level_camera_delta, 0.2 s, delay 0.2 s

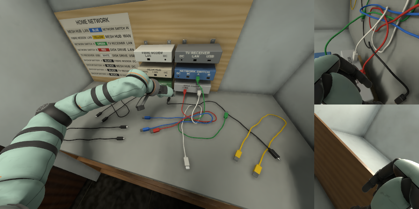R 304 -112 220, -11 -9 99, -47 -87 -14, 16, tips 13 20 105, 12 60 105, 5 36 62. L 15 328 388, 2 76 65, -100 -1 4, 15, tips 12 -20 104, 13 -59 105, 5 -36 62. Base. Head 17 27. Camera 415, -6 70 71, 100 9 0

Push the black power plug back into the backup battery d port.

R500500500500500500501t500500500i500500500m500500500 L508524539512539497501t500500500i500500500m500500500 B500500500
